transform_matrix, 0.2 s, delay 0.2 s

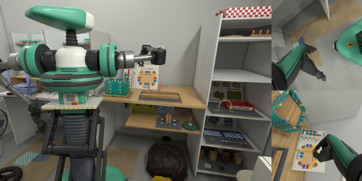R 589 -427 1103, 48 -32 -82, 60 80 5, 0, tips 15 37 124, 17 54 125, 6 45 63, -10 42 56, -22 41 51. L 146 365 639, -50 2 -87, -87 0 50, 96, tips 15 12 123, 21 -106 124, 4 -106 125, -13 -107 122, -28 -104 102. Base. Camera -808 -331 1281, 95 -3 -30, -3 -100 0
right matrix: -0.635 0.601 0.485 0.589 0.514 0.797 -0.316 -0.427 -0.577 0.049 -0.816 1.103; gripper: 0.000; thumb: 0.015 0.037 0.124; index: 0.017 0.054 0.125; middle: 0.006 0.045 0.063; ring: -0.010 0.042 0.056; little: -0.022 0.041 0.051
left matrix: -0.009 -0.865 -0.501 0.146 -1.000 0.002 0.015 0.365 -0.012 0.501 -0.865 0.639; gripper: 0.096; thumb: 0.015 0.012 0.123; index: 0.021 -0.106 0.124; middle: 0.004 -0.106 0.125; ring: -0.013 -0.107 0.122; little: -0.028 -0.104 0.102
base: 0.000 0.000 0.000

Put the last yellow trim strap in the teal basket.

right matrix: -0.750 0.351 0.561 0.601 0.321 0.934 -0.156 -0.338 -0.579 0.063 -0.813 1.101; thumb: 0.017 0.048 0.120; index: 0.018 0.044 0.121; middle: 0.006 0.044 0.063; ring: -0.010 0.041 0.056; little: -0.021 0.041 0.052
left matrix: -0.010 -0.865 -0.501 0.146 -1.000 0.002 0.015 0.365 -0.012 0.501 -0.865 0.639
